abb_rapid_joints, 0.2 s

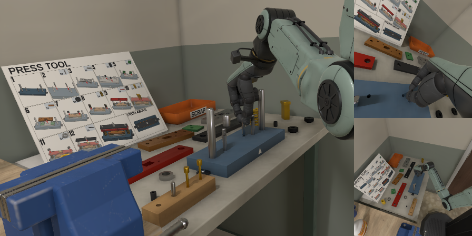R joints 50 8 106 9 -77 -15, 465 -374 79, 0 -2 -100, 83 -55 1, 0, tips 19 43 149, 22 67 150, 8 53 82, -14 50 73. Torso joints 730. Base. Camera 76 406 306, 60 -76 -24, -80 -60 -8
MoveAbsJ [49.6,7.5,106.0,9.3,-77.2,-15.4], vmax, fine, tool0;
g_MoveTo 0.0;
Set_thumb [19.4,43.2,148.6];
Set_index [21.9,66.7,149.9];
Set_middle [8.2,52.6,82.2];
Set_ring [-13.6,49.7,73.2];
Set_torso [730.0];
Set_base [0.0,0.0,0.0];

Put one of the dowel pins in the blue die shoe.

MoveAbsJ [49.6,7.5,105.9,9.3,-77.0,-15.5], vmax, fine, tool0;
Set_thumb [20.4,46.1,147.9];
Set_index [22.1,63.8,148.9];
Set_middle [8.2,52.5,82.9];
Set_ring [-13.6,49.2,73.8];
